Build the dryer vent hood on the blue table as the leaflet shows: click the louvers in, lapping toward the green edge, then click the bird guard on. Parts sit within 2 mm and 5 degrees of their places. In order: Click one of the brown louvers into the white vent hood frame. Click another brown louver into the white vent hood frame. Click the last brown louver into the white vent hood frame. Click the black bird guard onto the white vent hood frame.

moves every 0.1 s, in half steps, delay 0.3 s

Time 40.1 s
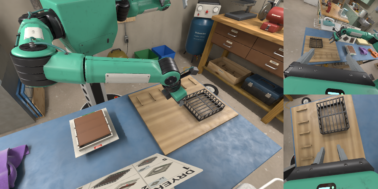C545 R543618355538589523545504411042e428556329 L537544444505551414404479482110e540565570

R593512531498502496500
R572512523498502496500
R549512514
R523504506497500498500
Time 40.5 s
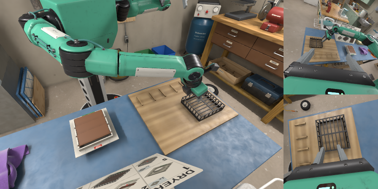C545 R565620363539589522546502411042e448561345 L537544444505551414404479482110e540565570

hold
hold
hold
hold
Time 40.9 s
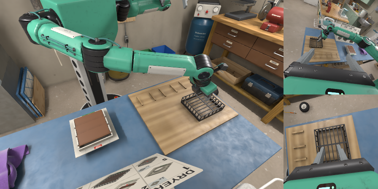C545 R575622366540589521545500411042e459565358 L537544444505551414404479482110e540566570

hold
R498508499
R497518498
R497530498
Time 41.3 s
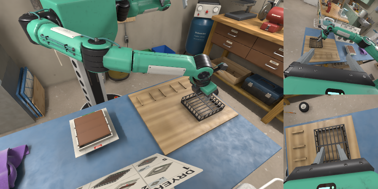C545 R575622365540589521545500411042e459565358 L537544444505551414404479482110e540566570

R498534496501502498500
R498532499
R497526500
R496518502
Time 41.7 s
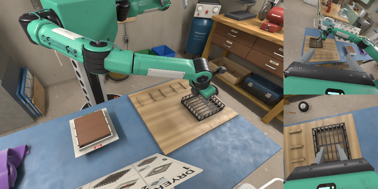C545 R575627365540589521545500411042e460567358 L537544444505551414404479482110e540566570

R494516501
R496510499
R497506498
hold
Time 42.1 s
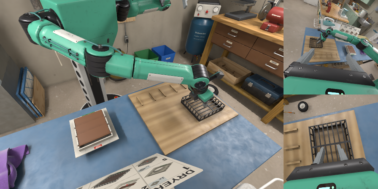C545 R575633365541589521545500411042e460571359 L537544444505551414404479482110e540565570

hold
R494496501501500498460
R494496501501500498460
R496498499500500500462
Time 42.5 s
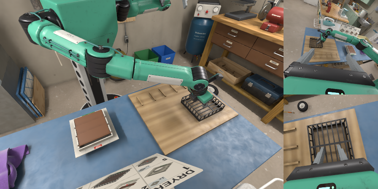C545 R575634365541589521545500410042e460572360 L537544444505551414404479482110e540565570

hold
R497496500
R497488500
R494476501
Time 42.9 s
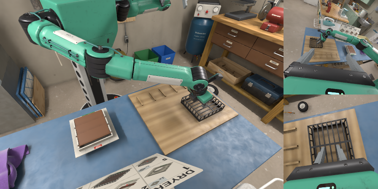C545 R575634365541589521545500411037e460572359 L537544444505551414404479482110e540565570

R493458500
R490446498
R488452499
R488466499
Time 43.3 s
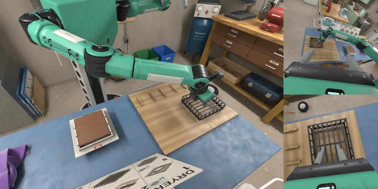C545 R575632365541589521545501411037e460571359 L537544444505551414404479482110e540566570

R493484500
R496492499
hold
hold
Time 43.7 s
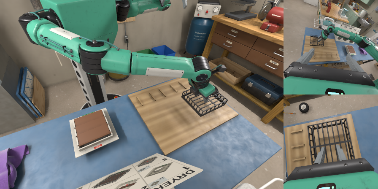C545 R573623364541589521545500410037e458565356 L537544444505551414404479482110e540565570

hold
hold
R496496499
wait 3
R482486497500506500500e489484485
R467472492500512500500e472466466 Le500500500
R439460482500522500500
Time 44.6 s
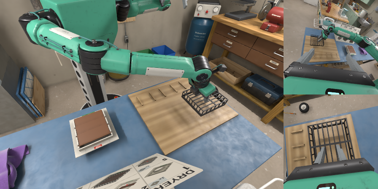C545 R573623364541589521545501411037e458565355 L537544444505551414404479482110e540565570

R417460479502530501500
R402464473502534501500
R393474472502536501500
R391484471502536501500
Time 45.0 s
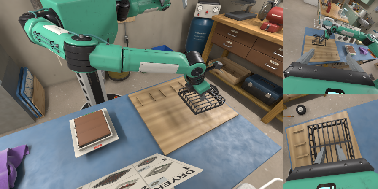C545 R567619363543589517537500407037e451558348 L537544444505551414404479482110e539565570

R390490472503536502500
R389494471503536502500e419448466
R390496469502538501500
R390498469500538503500
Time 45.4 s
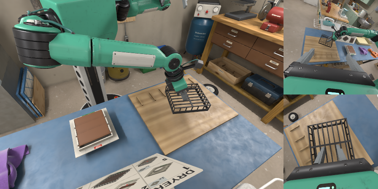C545 R544613356546589505509501400037e432545334 L537544444505551414404479482110e539565570

R390500470500536503500
R388498468500536503500
R388498468502538501500
R390498470502538501500e420482486
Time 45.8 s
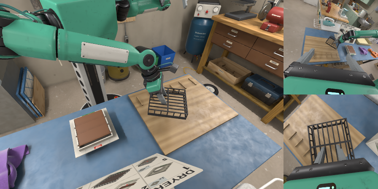C545 R522613350545589494482502402037e415534327 L537544444505551414404479482110e540565570

R390500470502538501500e420486488
R390498470502538501500e416490491
R390498470502538501500e408516485
R388498468502538501500e402536483
